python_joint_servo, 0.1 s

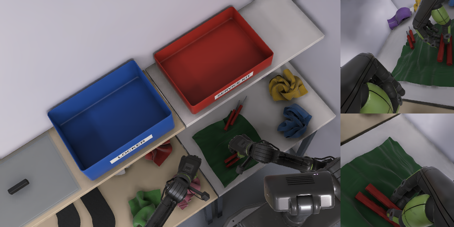R joints 6 18 -38 126 0 -86 35, 373 -69 29, -1 5 -100, 99 16 0, 8, tips 15 35 125, 21 58 126, 4 57 125, -13 53 122, -28 54 109. L joints 62 60 -90 123 47 -28 22, 405 103 89, 15 -21 -97, -55 79 -25, 0, tips 21 -44 80, 17 -48 125, 7 -44 75, -10 -40 66, -22 -38 60. Torso joints 427. Base. Camera -57 321 1932, 36 -13 -92, -55 -83 -10
right.servo_j([0.106, 0.309, -0.665, 2.195, -0.008, -1.509, 0.613])
right.gripper.move(0.008)
right.move_thumb(0.015, 0.035, 0.125)
right.move_index(0.021, 0.058, 0.126)
right.move_middle(0.004, 0.057, 0.125)
right.move_ring(-0.013, 0.053, 0.122)
right.move_little(-0.028, 0.054, 0.109)
left.servo_j([1.078, 1.050, -1.565, 2.143, 0.816, -0.483, 0.390])
left.gripper.move(0.000)
left.move_thumb(0.021, -0.044, 0.080)
left.move_index(0.017, -0.048, 0.125)
left.move_middle(0.007, -0.044, 0.075)
left.move_ring(-0.010, -0.040, 0.066)
left.move_little(-0.022, -0.038, 0.060)
torso.move(0.427)
base.move(0.000, 0.000, 0.000)

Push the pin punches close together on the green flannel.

right.servo_j([0.099, 0.310, -0.666, 2.195, -0.014, -1.503, 0.617])
right.gripper.move(0.000)
right.move_thumb(0.016, 0.053, 0.119)
right.move_index(0.020, 0.048, 0.123)
right.move_middle(0.004, 0.054, 0.123)
right.move_ring(-0.012, 0.051, 0.121)
right.move_little(-0.028, 0.053, 0.109)
left.move_thumb(0.022, -0.044, 0.080)
left.move_index(0.017, -0.049, 0.125)
left.move_middle(0.006, -0.043, 0.075)
